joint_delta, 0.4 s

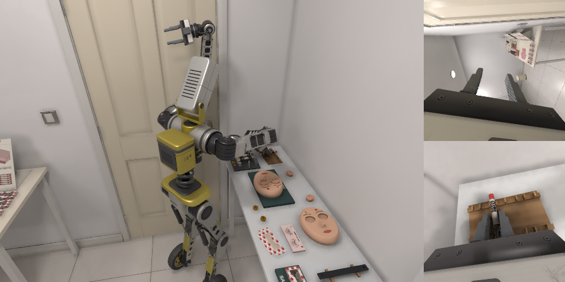R joints 82 9 -116 71 -135 74 113, 599 -112 24, 59 -37 -72, -53 -85 0, 21. L joints 123 -7 -10 58 -147 -104 61, 128 241 785, -81 57 -15, -6 -33 -94, 50. Torso joints 452. Base. Camera -660 -871 960, 60 62 -51, 71 -71 -3

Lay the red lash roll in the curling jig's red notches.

R500500500500500500500494 B500500500
